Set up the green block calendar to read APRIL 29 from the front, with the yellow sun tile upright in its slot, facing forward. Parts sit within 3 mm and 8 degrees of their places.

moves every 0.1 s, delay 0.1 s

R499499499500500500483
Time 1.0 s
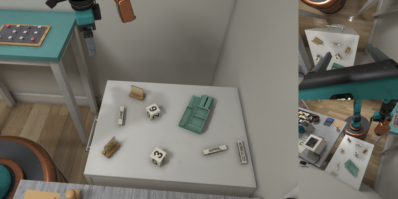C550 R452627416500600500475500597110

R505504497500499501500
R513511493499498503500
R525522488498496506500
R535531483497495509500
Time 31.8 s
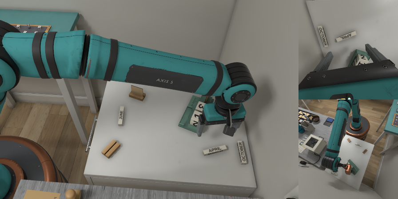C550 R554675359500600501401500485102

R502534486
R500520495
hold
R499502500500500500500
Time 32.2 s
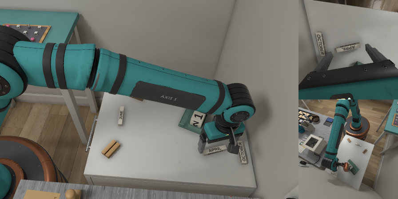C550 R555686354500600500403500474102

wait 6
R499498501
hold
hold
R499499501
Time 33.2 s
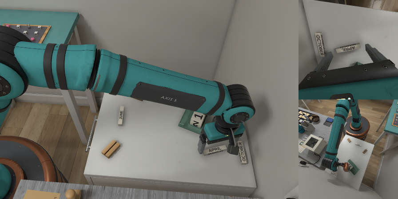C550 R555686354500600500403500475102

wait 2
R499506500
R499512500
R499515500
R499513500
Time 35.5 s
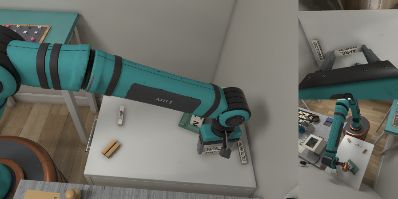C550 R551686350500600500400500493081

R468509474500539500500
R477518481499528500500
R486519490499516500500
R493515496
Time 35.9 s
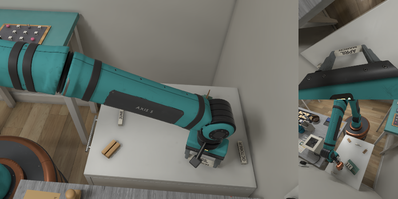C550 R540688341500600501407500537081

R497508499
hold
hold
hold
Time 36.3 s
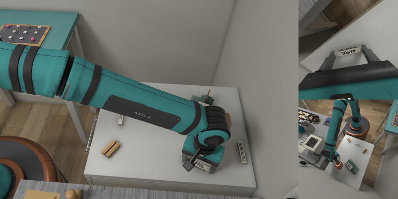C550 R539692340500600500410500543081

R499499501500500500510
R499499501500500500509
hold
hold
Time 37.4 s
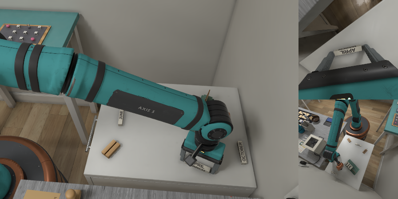C550 R539691341496599491410500543094

R501496504473500512500
R501497504478500510500
R501498503483500508500
hold
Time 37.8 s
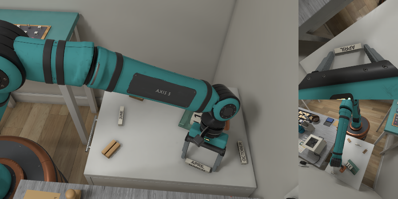C550 R539691342483591463410500543094

R499498500495500502500
R499499500
R499499500499500500500
hold
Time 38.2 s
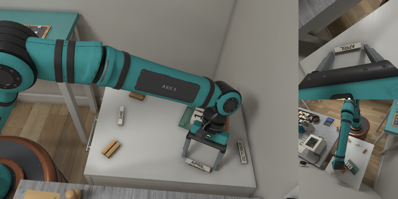C550 R540690342479587456410500543094

hold
hold
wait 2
R499500500
R499502500
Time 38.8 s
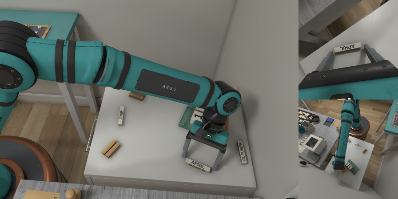C550 R540691342479587456410500543094

hold
R499501500
hold
R499499501500500500477
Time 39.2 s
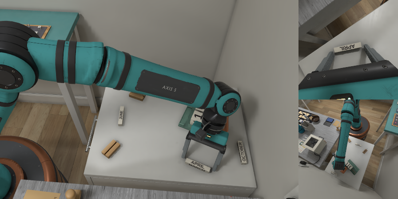C550 R540692342479587456410500543094

hold
hold
hold
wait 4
R499486500
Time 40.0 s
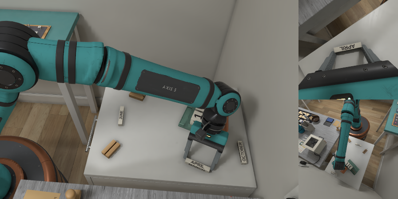C550 R540692342479587456410500543081

R499473501501501499500
R498456506505506497500
R497446512510511495500
R497446520516519490500
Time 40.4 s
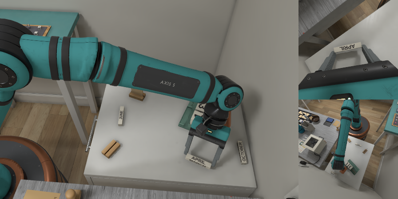C550 R539683343479589459411501546081

R496453527521526486500
R495466532523531481500
R495478535523533478500
R495488536522534475500
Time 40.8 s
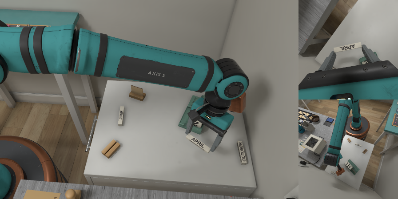C550 R538669352486598484428501569081

R495493536520534473500
R495497536517534471500
R494498536514534470500
R494499536511534468500
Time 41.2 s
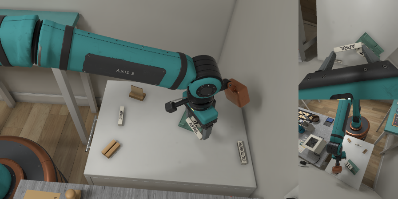C550 R537667363514599505459501591081

R494499534508533468500
R495499531505528471500
R495499527502524475500
R496499523501520479500
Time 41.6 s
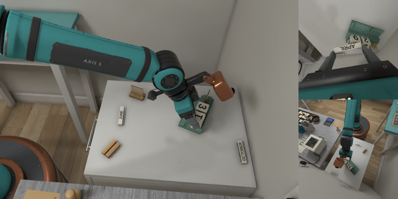C550 R536667374548588501495501600081

R496500522500518481500
R496501520499517482500
R497502520498517483500
R497504519497517483500
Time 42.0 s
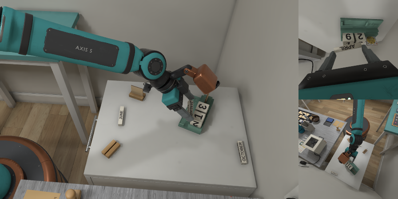C550 R535667380564576489516501599081

R498508519496518483500
R497519519495519482500
R498527519494517483500
R499530514495512487500
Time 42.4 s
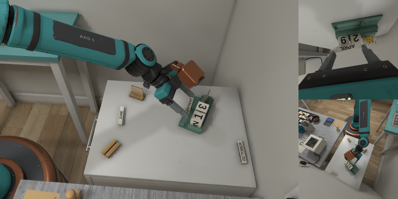C550 R534672387573562472536500593081

R499524508497507492500
R499515503
hold
hold
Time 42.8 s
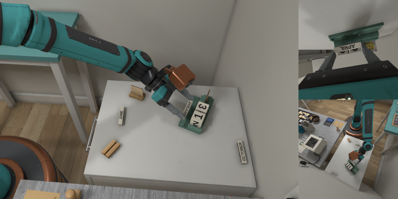C550 R534679390576554463544500590081

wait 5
R500499498
hold
hold
hold
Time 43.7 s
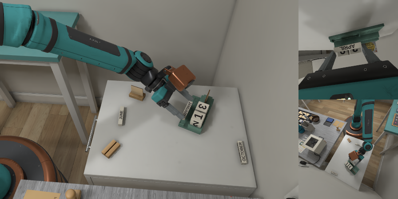C550 R534680389576554463544500590081

R499498499
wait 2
R499500499
R499503499
R499505499
R500506500
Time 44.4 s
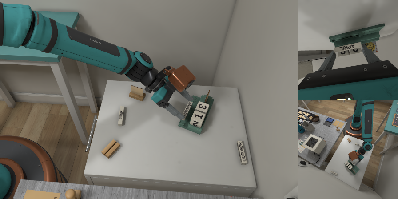C550 R534680389576554463544500590081

R500506500
R499506500
R499506499
R499506499
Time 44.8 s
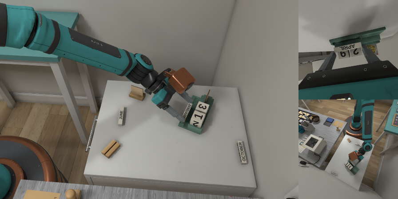C550 R534683389576554463544500590081

R500505499
hold
R499502500
R499503500
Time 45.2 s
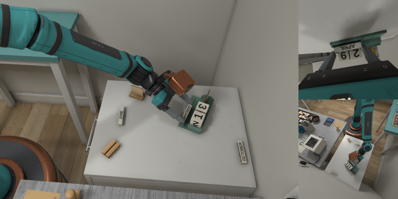C550 R534685389576554463544500590081

R499504500
R499504499
R499503499
R499502499
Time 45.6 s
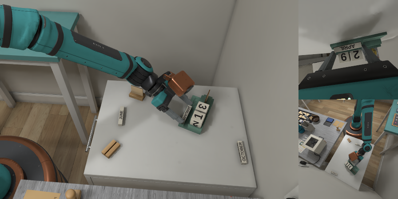C550 R534686389576554463544500590081

hold
hold
hold
R500500500500500501510
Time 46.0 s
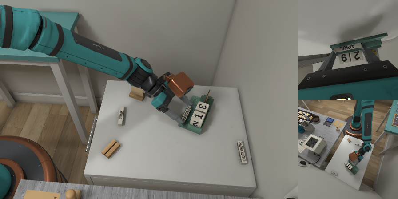C550 R534687389576554463544500590081

R500500500500500501509
hold
R499499499500500500500
hold
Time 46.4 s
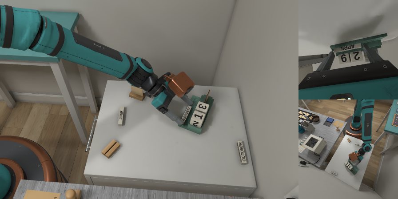C550 R534687389575554463544500590090

hold
hold
R499487499
R499474499
R499457500
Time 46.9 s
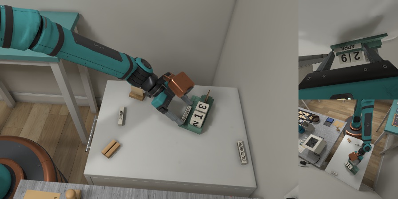C550 R534687389575554463544500590090

R498445500501500501507
R496438501502500503500
R494435502503500505506
R490435504504500509500
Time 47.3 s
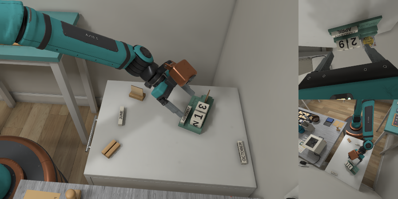C550 R533672389575555464544500590097

R486438506506500513507
R477450510510500520500
R470465514513500527500
R466485516515500531500
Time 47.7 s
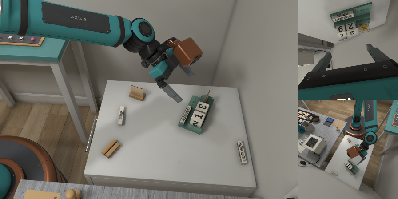C550 R529652391567567467544500590110

R466499517515499531500
R474511513512499524500
R482517509508500516500
R490514504
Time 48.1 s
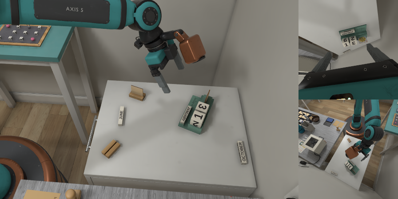C550 R519649396541589480544500590110

hold
R498502500
hold
hold
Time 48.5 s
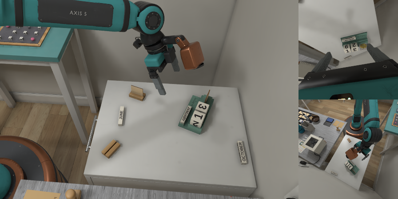C550 R517653397535592483544500590110

hold
hold
hold
hold
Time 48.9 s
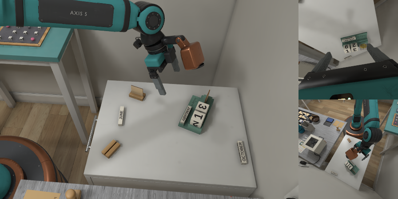C550 R517653397535592482544500590110

hold
hold
hold
hold
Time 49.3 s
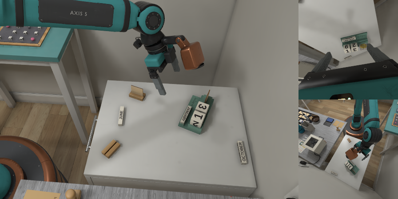C550 R517653397535592482544500590110

done
